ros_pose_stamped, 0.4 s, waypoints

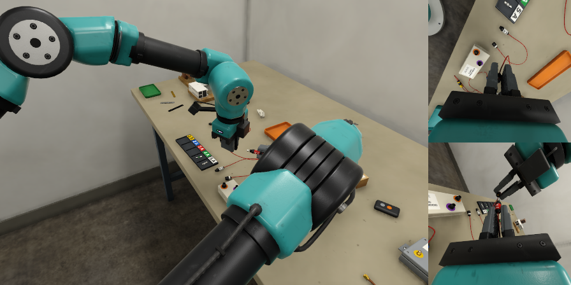R 719 -172 136, -22 98 1, 38 8 92, 9. L 695 -84 148, 15 11 -98, 99 -3 15, 11. Camera 165 -393 600, 67 45 -59, 54 -84 -4
right_pose: {position: {x: 0.7191, y: -0.1715, z: 0.1358}, orientation: {x: -0.064, y: -0.702, z: -0.676, w: 0.215}}
right_gripper: {position: 0.0090}
left_pose: {position: {x: 0.6953, y: -0.0837, z: 0.1477}, orientation: {x: 0.712, y: 0.695, z: 0.095, w: 0.012}}
left_gripper: {position: 0.0107}

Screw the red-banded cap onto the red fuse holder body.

right_pose: {position: {x: 0.7191, y: -0.1716, z: 0.1397}, orientation: {x: -0.051, y: -0.702, z: -0.680, w: 0.204}}
right_gripper: {position: 0.0000}
left_pose: {position: {x: 0.6891, y: -0.0981, z: 0.1542}, orientation: {x: 0.625, y: 0.774, z: 0.099, w: 0.025}}
left_gripper: {position: 0.0000}
